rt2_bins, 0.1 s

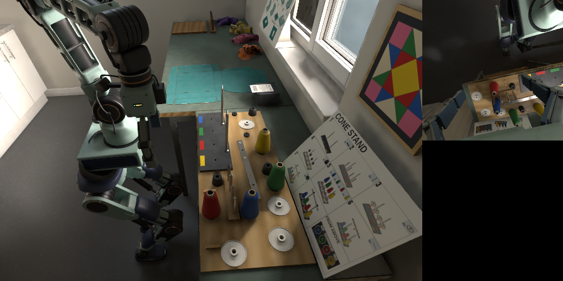R 212 -284 318, 0 0 -100, 0 100 0, 138. Base. Camera 323 -735 727, 6 74 -67, 99 -10 -3

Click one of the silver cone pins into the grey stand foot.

0 128 128 128 128 128 128 0 129 121 125
